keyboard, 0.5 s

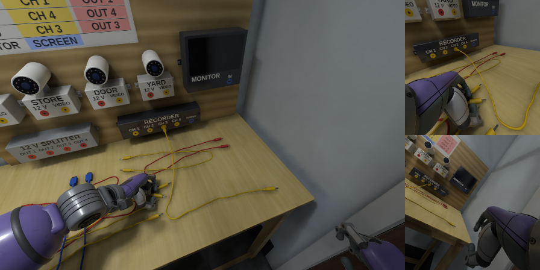R 300 433 110, -5 82 57, -7 -57 82, 18, tips 17 24 106, 17 70 108, 6 43 75, -10 40 66. L -148 511 265, 44 90 1, 1 1 -100, 9, tips 20 -31 103, 18 -69 107, 6 -43 70, -10 -41 61. Base. Head 0 43. Camera 514, 0 68 74, 100 0 0

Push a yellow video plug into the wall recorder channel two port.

L> a1 r1 z14 thumb -3 4 1 index 0 3 0 middle 0 0 1 ring 0 0 2
